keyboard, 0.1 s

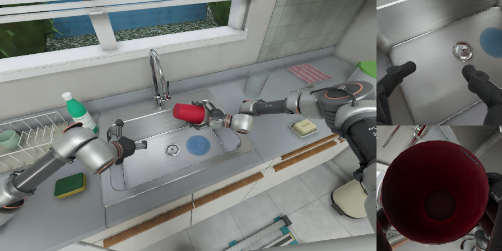R 21 535 551, -93 8 35, -19 72 -66, 78, tips 0 -51 145, 23 44 147, 0 45 147, -23 41 146. L -219 538 391, 9 69 71, 99 0 -12, 60, tips 0 40 145, 23 -100 132, 0 -38 147, -23 -102 129. Base. Head -6 48. Camera 805, 0 75 67, 100 0 0

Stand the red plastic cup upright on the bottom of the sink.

R> w1 i5 l3 x14
